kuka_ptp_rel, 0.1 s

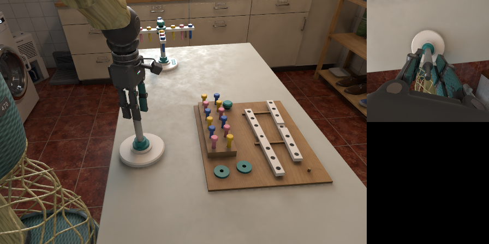R joints 140 19 46 126 -56 -50 99, 538 -2 162, 0 0 -100, -40 -91 -1, 33. Torso joints 589. Base. Camera 624 -602 573, 6 78 -62, 99 -10 -2

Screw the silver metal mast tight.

PTP_REL {A1 -1.40, A2 0.95, A3 1.50, A4 0.01, A5 -1.46, A6 -1.45, A7 -10.20}
